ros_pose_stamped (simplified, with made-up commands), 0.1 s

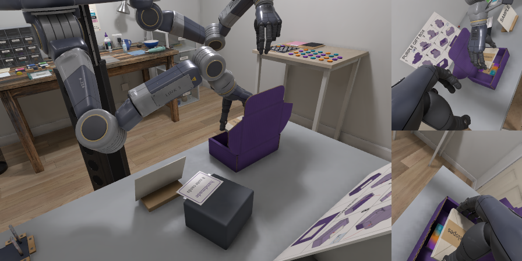R 516 -20 107, 0 2 -100, 51 86 2, 94, tips 15 -10 124, 21 99 125, 4 100 125, -12 99 122, -27 94 107. L 534 203 281, 3 -5 -100, -42 91 -6, 50, tips 15 -14 125, 23 -79 126, 6 -79 125, -10 -40 66, -22 -39 60. Base. Camera 697 -693 473, -38 78 -50, 91 41 -5
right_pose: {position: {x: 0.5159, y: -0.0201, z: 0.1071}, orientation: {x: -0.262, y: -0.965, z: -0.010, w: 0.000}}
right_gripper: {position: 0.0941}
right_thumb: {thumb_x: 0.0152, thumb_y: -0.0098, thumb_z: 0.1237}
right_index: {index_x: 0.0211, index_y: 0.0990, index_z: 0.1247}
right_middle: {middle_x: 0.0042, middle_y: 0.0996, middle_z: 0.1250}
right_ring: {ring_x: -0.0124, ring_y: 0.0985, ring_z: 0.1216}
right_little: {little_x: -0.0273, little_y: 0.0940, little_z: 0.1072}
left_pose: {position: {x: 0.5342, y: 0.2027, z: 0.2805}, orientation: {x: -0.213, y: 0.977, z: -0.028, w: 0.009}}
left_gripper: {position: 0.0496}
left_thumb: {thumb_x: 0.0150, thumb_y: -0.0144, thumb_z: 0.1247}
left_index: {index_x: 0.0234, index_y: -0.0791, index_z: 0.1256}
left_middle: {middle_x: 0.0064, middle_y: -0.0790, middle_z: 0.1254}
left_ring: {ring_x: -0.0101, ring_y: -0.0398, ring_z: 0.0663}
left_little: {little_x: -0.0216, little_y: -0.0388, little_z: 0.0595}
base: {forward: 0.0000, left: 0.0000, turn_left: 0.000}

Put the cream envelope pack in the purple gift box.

right_pose: {position: {x: 0.5217, y: -0.0204, z: 0.1036}, orientation: {x: -0.262, y: -0.965, z: -0.011, w: -0.002}}
right_gripper: {position: 0.0794}
right_thumb: {thumb_x: 0.0154, thumb_y: 0.0064, thumb_z: 0.1267}
right_index: {index_x: 0.0208, index_y: 0.0891, index_z: 0.1261}
right_middle: {middle_x: 0.0042, middle_y: 0.0944, middle_z: 0.1252}
right_ring: {ring_x: -0.0123, ring_y: 0.0966, ring_z: 0.1221}
right_little: {little_x: -0.0273, little_y: 0.0941, little_z: 0.1071}
left_pose: {position: {x: 0.5343, y: 0.2029, z: 0.2804}, orientation: {x: -0.213, y: 0.977, z: -0.027, w: 0.009}}
left_gripper: {position: 0.0495}
left_thumb: {thumb_x: 0.0154, thumb_y: -0.0143, thumb_z: 0.1249}
left_index: {index_x: 0.0234, index_y: -0.0791, index_z: 0.1255}
left_middle: {middle_x: 0.0067, middle_y: -0.0794, middle_z: 0.1259}
left_ring: {ring_x: -0.0102, ring_y: -0.0399, ring_z: 0.0663}
left_little: {little_x: -0.0213, little_y: -0.0387, little_z: 0.0596}
base: {forward: 0.0000, left: -0.0001, turn_left: 0.000}
